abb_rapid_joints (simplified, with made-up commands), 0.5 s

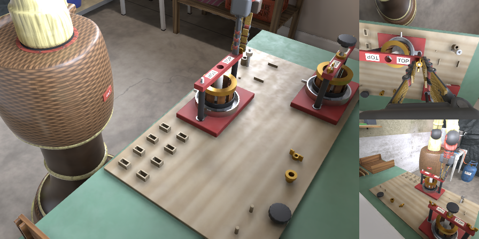R joints -17 19 33 85 0 44 30, 594 172 960, -1 -1 -100, 22 98 -1, 17. Torso joints 265. Camera 663 -780 1530, -19 70 -69, 96 26 0
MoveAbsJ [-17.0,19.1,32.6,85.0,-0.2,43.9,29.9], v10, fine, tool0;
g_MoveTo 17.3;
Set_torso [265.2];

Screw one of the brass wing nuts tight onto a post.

MoveAbsJ [-16.9,19.2,32.5,84.9,0.3,44.1,92.0], v10, fine, tool0;
g_MoveTo 14.4;
